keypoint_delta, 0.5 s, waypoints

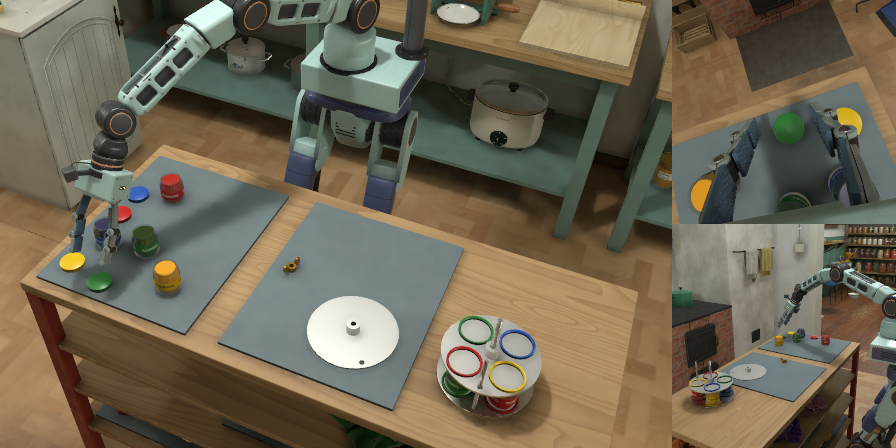R -479 1091 1084, -24 87 -44, -88 0 48, 67. Base. Camera 1999, 2 68 73, 100 -3 0

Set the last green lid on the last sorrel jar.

R503575499496500501504500497 B500500500
